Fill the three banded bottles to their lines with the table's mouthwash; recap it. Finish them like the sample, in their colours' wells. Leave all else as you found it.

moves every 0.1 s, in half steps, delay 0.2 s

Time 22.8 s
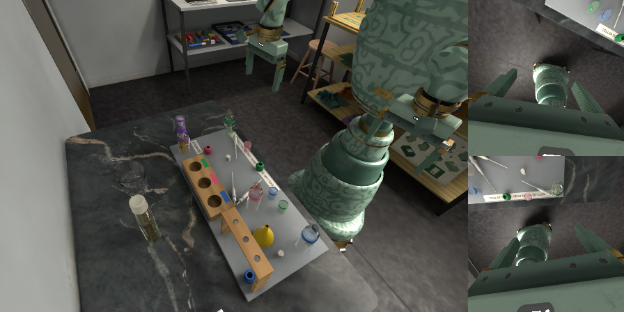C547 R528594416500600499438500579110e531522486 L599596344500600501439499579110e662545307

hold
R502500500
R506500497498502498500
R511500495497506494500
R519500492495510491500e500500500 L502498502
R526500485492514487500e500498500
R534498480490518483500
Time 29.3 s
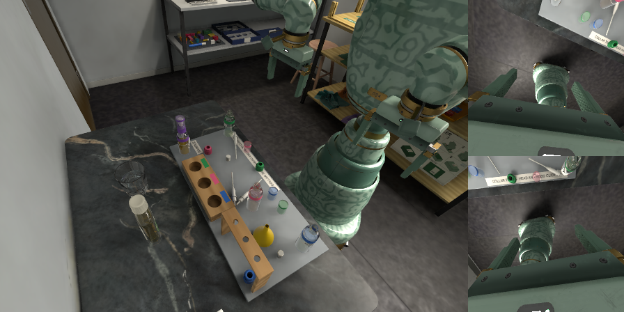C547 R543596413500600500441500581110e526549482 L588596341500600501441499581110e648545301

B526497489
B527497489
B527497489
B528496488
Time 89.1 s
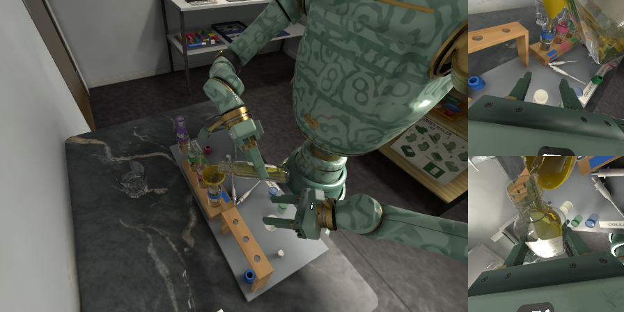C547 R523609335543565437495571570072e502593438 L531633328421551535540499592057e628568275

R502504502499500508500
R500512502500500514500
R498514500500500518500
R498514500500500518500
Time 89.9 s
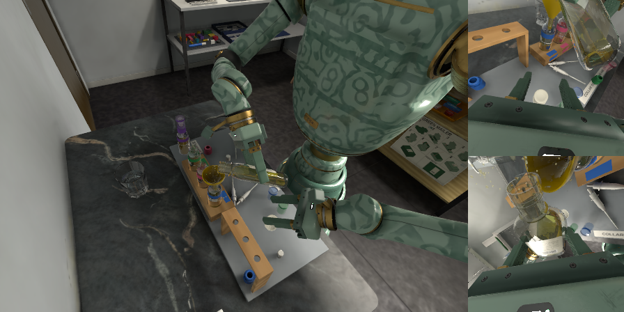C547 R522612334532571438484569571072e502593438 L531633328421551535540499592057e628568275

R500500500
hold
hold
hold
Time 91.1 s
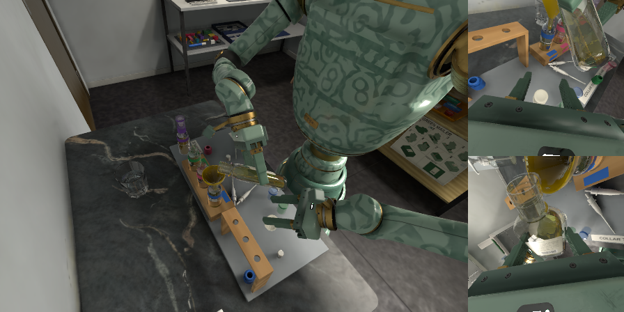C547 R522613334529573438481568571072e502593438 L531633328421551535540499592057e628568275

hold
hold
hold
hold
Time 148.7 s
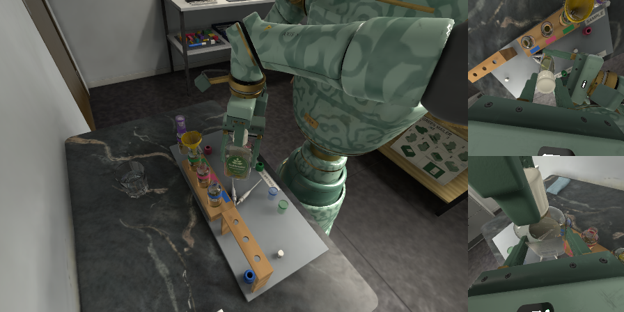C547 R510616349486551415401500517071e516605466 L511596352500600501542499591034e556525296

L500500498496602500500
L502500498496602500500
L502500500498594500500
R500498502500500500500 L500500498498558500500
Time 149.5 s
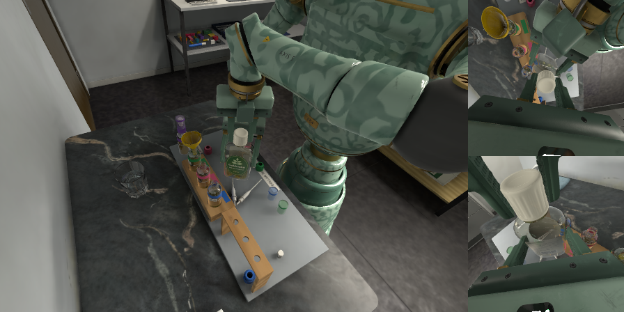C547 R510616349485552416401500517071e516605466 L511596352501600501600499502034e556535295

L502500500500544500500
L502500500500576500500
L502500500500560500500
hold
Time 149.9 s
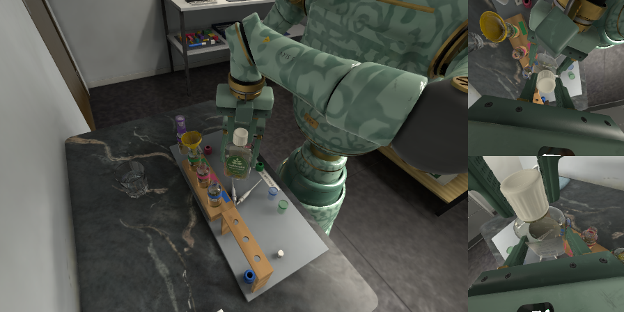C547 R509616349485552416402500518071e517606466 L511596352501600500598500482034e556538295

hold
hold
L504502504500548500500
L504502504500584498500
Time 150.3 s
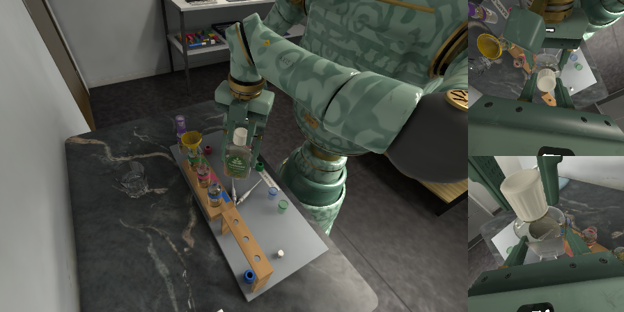C547 R510616349485551416402500518071e517606466 L511596352500600500593500464034e556539294

L504502504500564498500
hold
hold
hold
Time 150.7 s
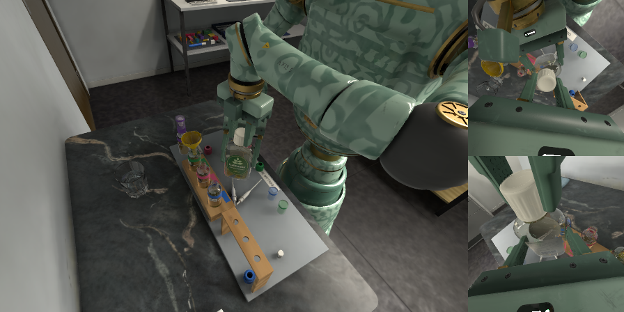C547 R510616349485552416402500518071e517606466 L511596352499600500572500431034e556543295

L504500502500502498512
hold
hold
hold
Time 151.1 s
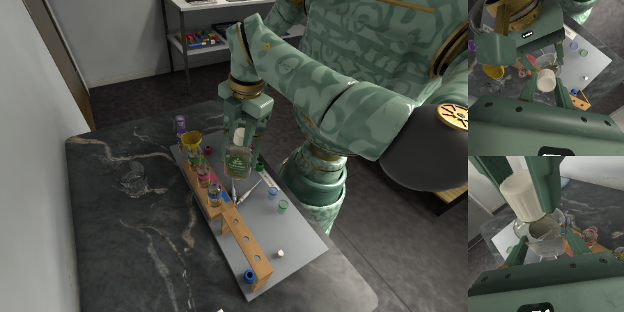C547 R510616349485551416402500517071e516605466 L511596352500600500572500430046e556543294

L500498502506494497500
L500498502513482492500
L500496500517474490500
L500496500519472490500
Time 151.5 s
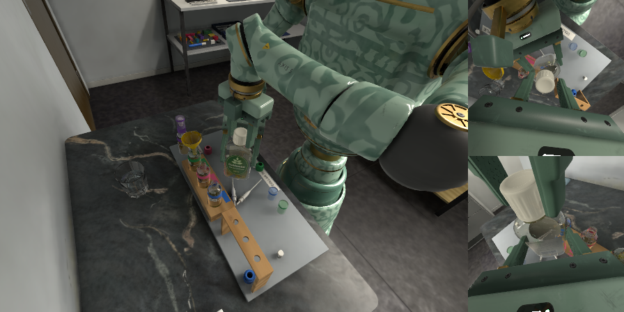C547 R510616349486551415401500517071e516605466 L511596352502600503574501433046e557543294

L500494500519472488500
L500494502519470486500
L500496502515478488500
L500498500507490495500
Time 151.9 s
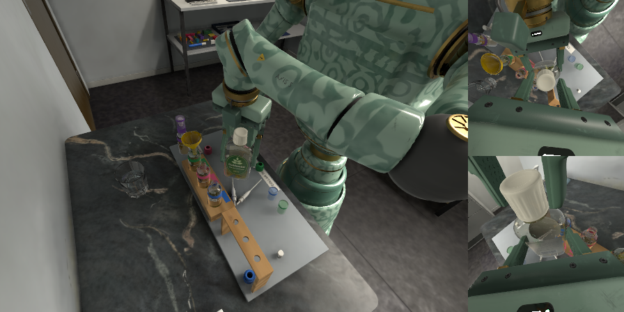C547 R510616349486551415401500517071e516605466 L511595352509598517586501450046e559544292

hold
L502500502500500500500
L502500502500500500478
hold
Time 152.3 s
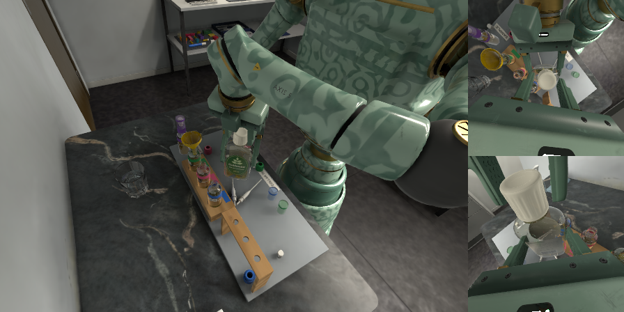C547 R510616349486551415401500517071e516605466 L511595352511597523590500456046e560545291

hold
hold
hold
hold
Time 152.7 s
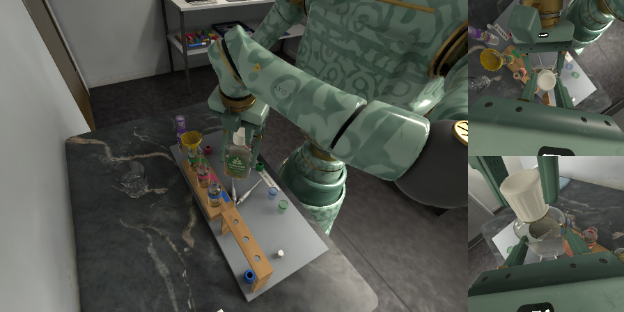C547 R510616349486551415401500517071e516605466 L511595352511597523590500457033e560545291

R500498500500500500525
hold
hold
hold
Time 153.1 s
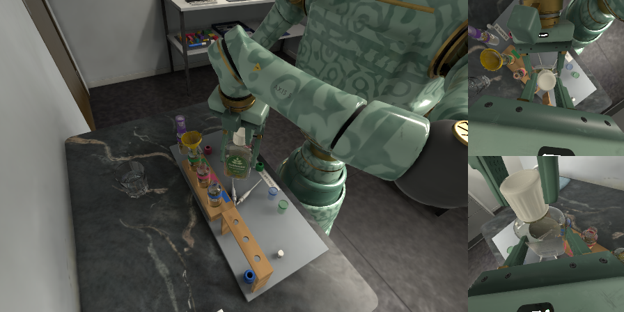C547 R510616349486551415401500517094e516605466 L511595352511597523590500457033e560545291

R504492514 L500498500
R506480536
R506468552 L496488498498492500500
R501458560 L487472493496478498500
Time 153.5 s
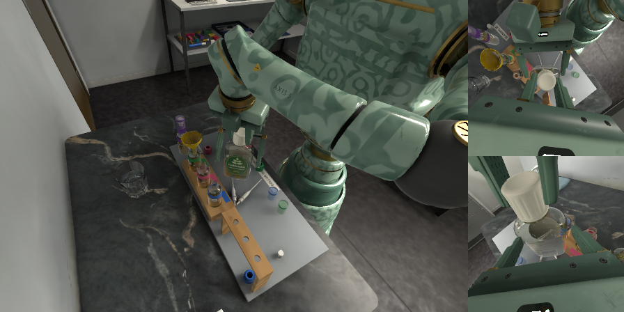C547 R510615351486551415401500517096e516604469 L511595352511597523590500457033e560545291

R492462551506500497500 L481458488494468497500
R479474531517502494500 L478452484492466497500
R469486514527504491500 L476450485492464499500
R464494506533504490500 L476452485492464499500
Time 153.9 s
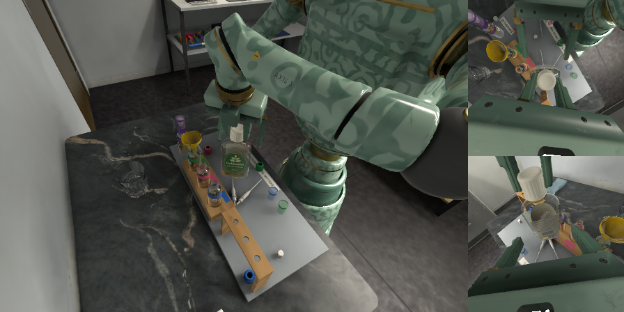C547 R508607363486556419402501517096e511599476 L507588350508598520597497476033e559537292

R462500504535504490478 L476454485492464499500
R462500504535504490500 L474456483494464501500
R462502504535506490500 L469460479494464501500
R464502504535506490500 L465464478494464501500
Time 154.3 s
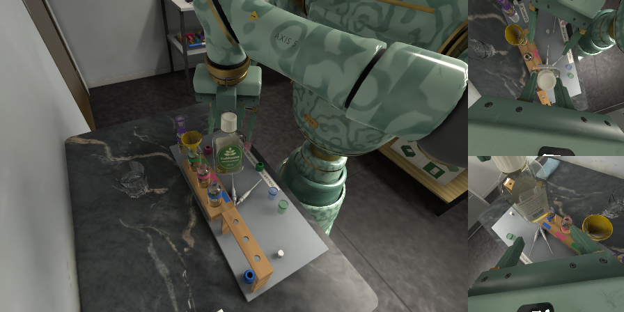C547 R501606364488573433402504521074e499591467 L502579347504599517600496500033e558528294

R462502506535506492500 L461470476494464501500
R463502508533506492500 L457478475496462500500
R463502508533506492500 L457484473496462502500
R464502506535506492500 L454490471494464503500
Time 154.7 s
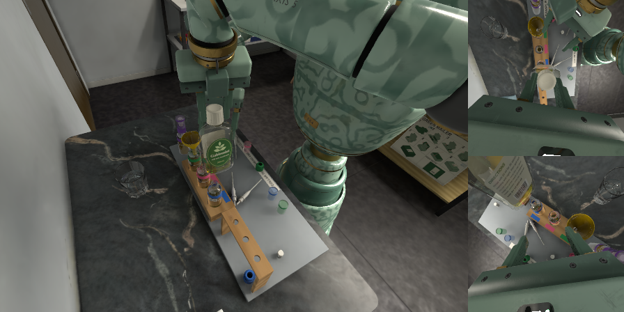C547 R493607365492589454404505527074e491581457 L494572342500599513596496527033e556522298

R464502506536506494500 L454494471496464502500
R462500506534506494500 L454498471496464502500
R465500508534506494500 L454500471496464502500
R465500508534506494500 L454502471496462504500
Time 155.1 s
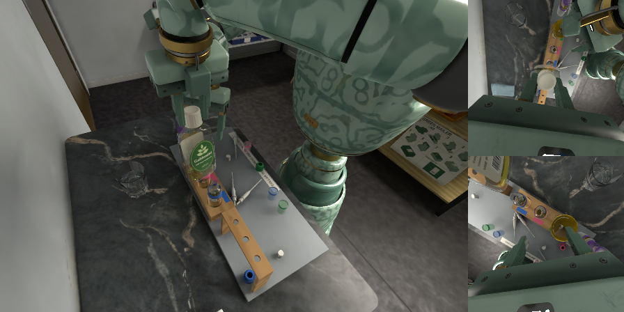C547 R485608367496598479405503532074e486571447 L484571336496599510585498553033e553521302

R473498507526506497500 L454508471496462504500
L457514473496464504500
R500498502502500500500 L459520477498464504500
L463528478499464506500
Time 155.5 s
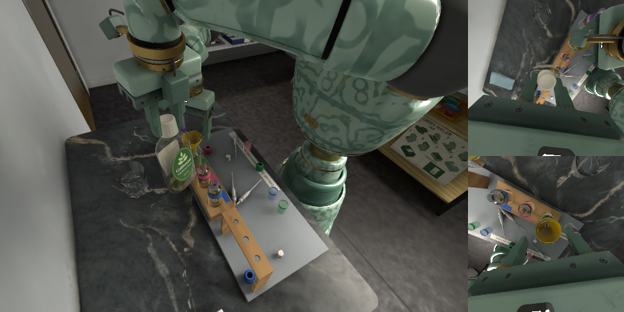C547 R479608368499600499407500536074e484564439 L474572329492599506567501574033e548522309

R500500500 L467536480499462506500
L472544483499462506500
L478546486499464506500
L483548490501464506500
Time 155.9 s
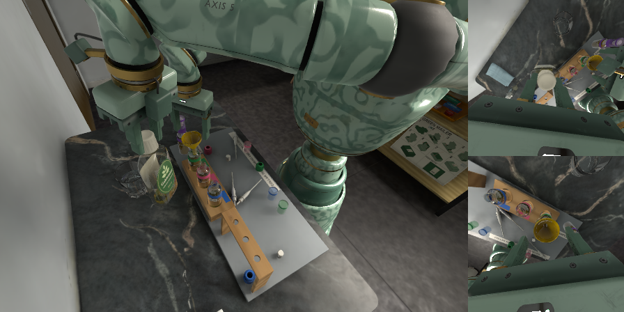C547 R479608368500600499407500536074e484564439 L466579325487599502544504590033e545527313

R502498500 L485548490501464506500
L485550490501464506500
L485548490501464508500
L485550490501464508500
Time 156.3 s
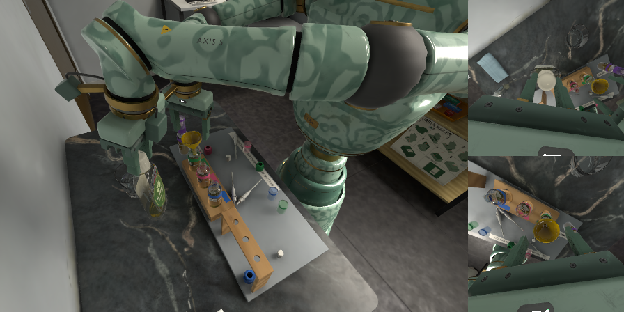C547 R479608368499600499407500536074e484564439 L462590322483599498518505598033e543533315

L485548490503464508500
L485548492503464508500
L485548492503464508500
L487548491503466508500
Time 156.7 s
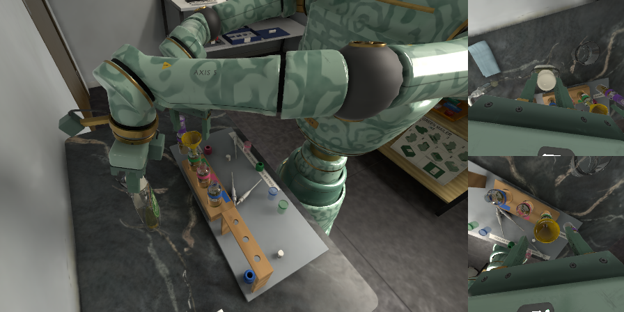C547 R479608368499600499407500536074e484564439 L458600320479598495490503599033e542539318

L491550495503476508500
L494552497500488504500
L498542498
L500524500
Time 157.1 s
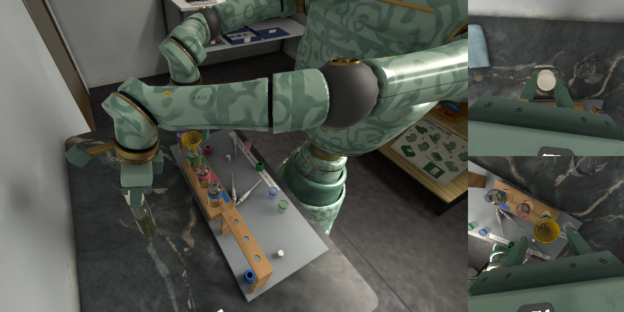C547 R479608368499600499407500536074e484564439 L455612318475597492469500595033e540547322

L500508500
hold
hold
hold
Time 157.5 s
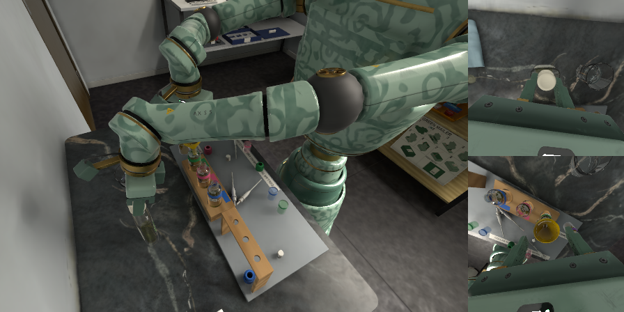C547 R479608368499600499407500536074e484564439 L455617318475597492469500595033e540549324

R500518502500500496500e506522501 L502498500500500500519
R498534502497500492500
R498530502497500494500 L500500500
R500514502
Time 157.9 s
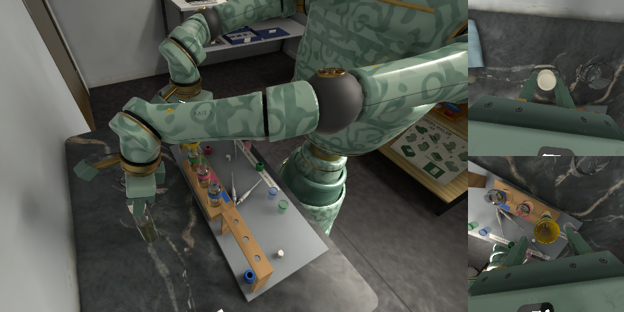C547 R478610368502600499407502536074e486568440 L455617318475597492469500595052e540549324

hold
R502500500
R500500500500500500477
hold
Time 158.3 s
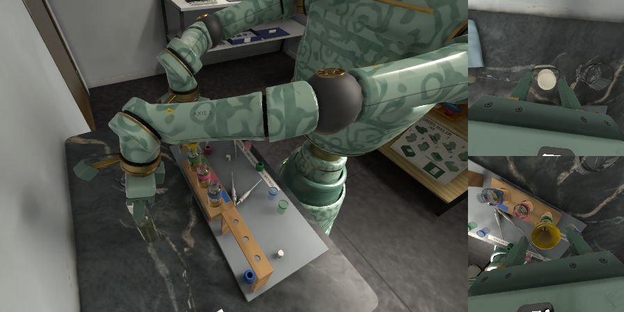C547 R478613368503600498407504536074e486569440 L455617318475597492469500595052e540549324

hold
hold
R502494500500500500497 L502494500
R502472500 L506472503e503468477
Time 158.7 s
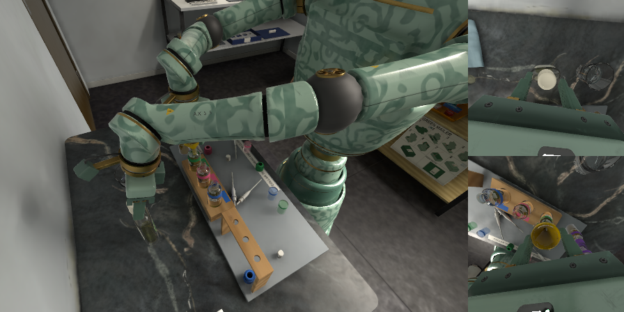C547 R478613368503600498407504536054e486569440 L455617318475597492469500595052e540549324

R506450501 L513450507502500502500
R519452504498502498500 L530456515515500504500
R531468505494504497500 L545474527527500509484
R530484501485508490500 L554486532536500512500
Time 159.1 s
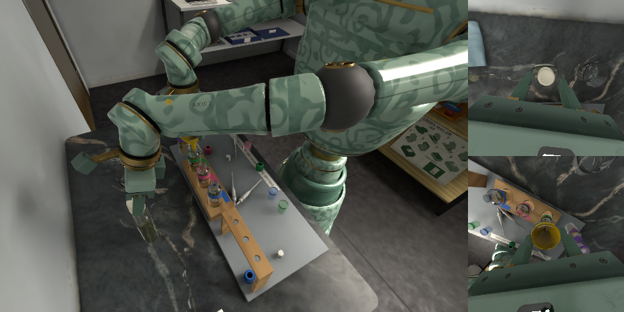C547 R479607368503600497407504536053e484564441 L457610319474596493469498595052e543541314

R526492499476512485500 L554490534538502512500
R524496499474514483500 L554494536540502512500e564502422
R526496499474516481500 L554494536540502512500
R526498497473516479500 L556494534540502512500
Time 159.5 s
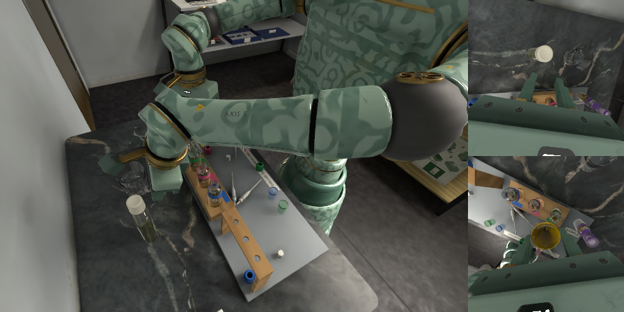C547 R485604368511598484410516541053e485568448 L468608326467593517470472591036e556538295

R524498497473514479500e521548542 L556494534540502512500
R524498497473514479500 L556494534538502512500
R526498499473514479500 L556494534538502512500
R524498499473514477500 L556492532540502512500
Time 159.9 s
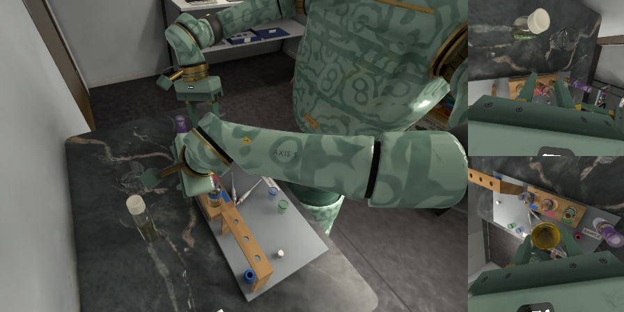C547 R490603368522590463419538545053e489577457 L480607333460581542475446580036e569544283

R524498499475512477500 L556492532540502512500
R524498499475512477500 L556492532540502512500
R524496499475512475500 L556492530540502512500
R524496499475510475500 L556492530538502512500
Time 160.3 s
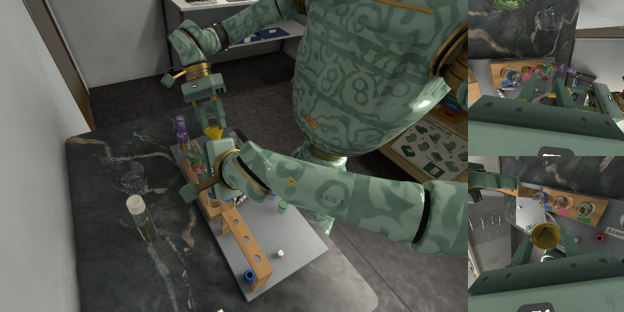C547 R495603368531577444432559543053e495586466 L492605340454562563481423561036e584555276

R524496499477510474500 L556490530538502512500
R524496501477510472500 L556490530538504512500
R522494501477508472500e547538521 L558492528540504512500
R522494501477508472500 L558492530540504512500e570580528
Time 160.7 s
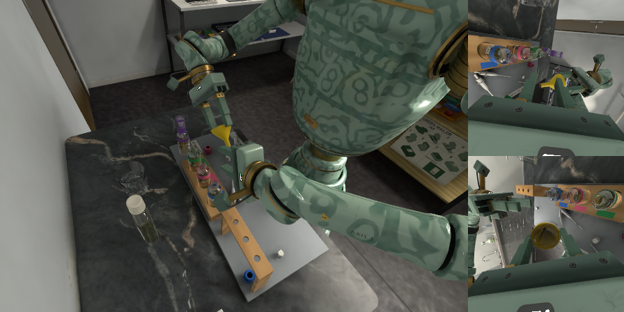C547 R500602367539559429448578536053e503593472 L504603346451539578488408538036e598568275

R524496501477508472500 L558490528538504512500e569584538
R524496501477506472500 L555492526535504510500e561576541
R522494501477504472500 L547492521531504510500e551560538
R520494502478504470500 L528494513521502508500e529536527
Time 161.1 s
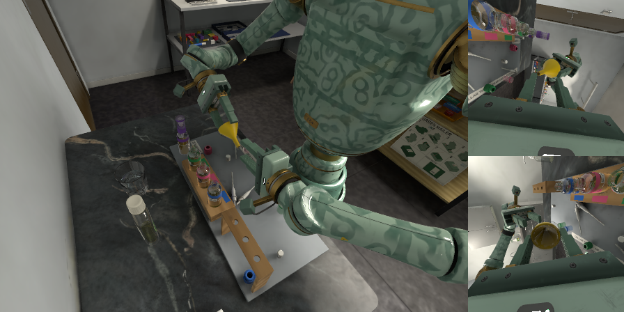C547 R505601368545537418467592523053e513601476 L516601351451512586496401511036e613584282

R521494504478504470500 Le509514511
R523494503478502470500 L502500502
R521496504479502472500
R512496503486502483500
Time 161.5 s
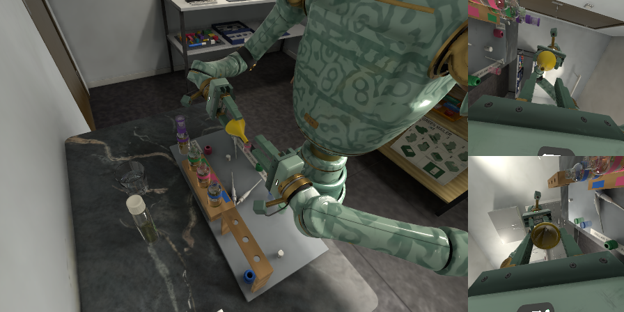C547 R510600368548512413489599508053e523607476 L521600353452499588500400499036e617588285

hold
hold
hold
hold
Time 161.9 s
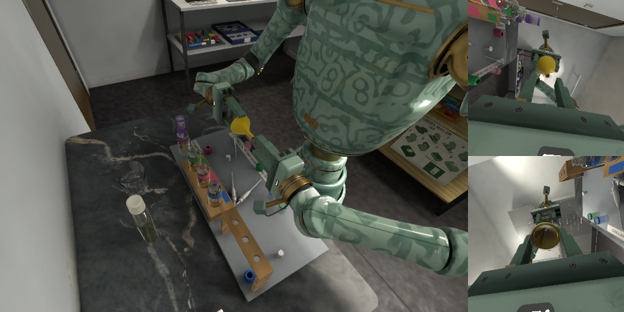C547 R512600369547500412499600500053e527609476 L521600353452499588500400499036e617588285

L492496517496500496500e488504503
L482494532491502495500e477510507
L480496535e475512509
L485498528e481514512
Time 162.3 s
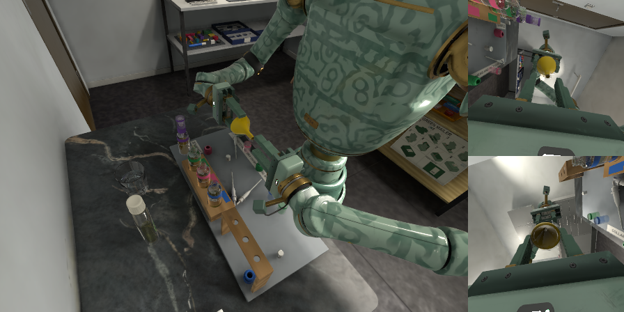C547 R512600369547500412499600500053e527609476 L520599356452502588499400501036e614589286

L492500517e491512511
L497500508e499510508
Le500506504
hold
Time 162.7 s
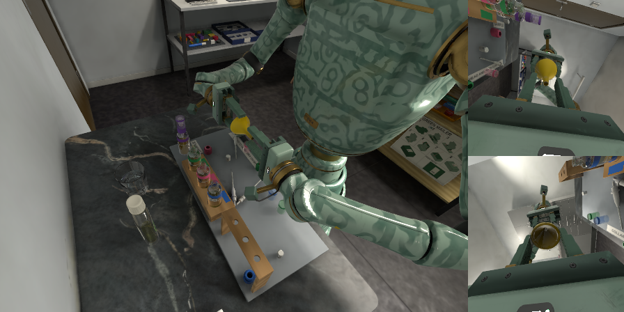C547 R512600369548500412499600500053e527609476 L517599361453503588498400503036e612592288

hold
L500500500500500500472
hold
hold
